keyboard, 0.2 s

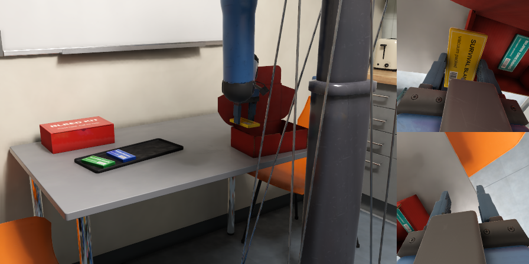R 531 389 1849, -7 97 25, 97 0 26, 50. L 175 401 1604, -4 100 6, 85 0 52, 57. Base. Camera 1265, 0 27 96, 100 0 0

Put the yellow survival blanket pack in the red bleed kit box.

L> d43 f1 w22 e1 x6
